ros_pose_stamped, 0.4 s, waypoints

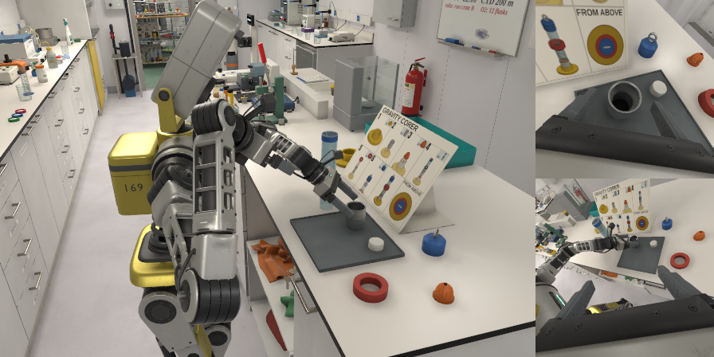R 254 -208 365, 50 62 -61, 63 -74 -24, 110. L 517 45 84, 71 -27 -65, -36 -93 0, 95. Base. Camera 187 -1042 726, 7 89 -45, 100 -9 -2
right_pose: {position: {x: 0.2539, y: -0.2085, z: 0.3654}, orientation: {x: -0.859, y: -0.259, z: -0.364, w: 0.249}}
right_gripper: {position: 0.1100}
left_pose: {position: {x: 0.5172, y: 0.0450, z: 0.0837}, orientation: {x: 0.892, y: -0.165, z: 0.414, w: 0.075}}
left_gripper: {position: 0.0951}
base: {forward: 0.0000, left: 0.0000, turn_left: 0.000}

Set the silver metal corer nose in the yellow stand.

right_pose: {position: {x: 0.2537, y: -0.2084, z: 0.3655}, orientation: {x: -0.859, y: -0.259, z: -0.364, w: 0.249}}
left_pose: {position: {x: 0.5332, y: 0.0391, z: 0.0635}, orientation: {x: 0.892, y: -0.165, z: 0.415, w: 0.075}}
base: {forward: -0.0001, left: 0.0000, turn_left: 0.000}
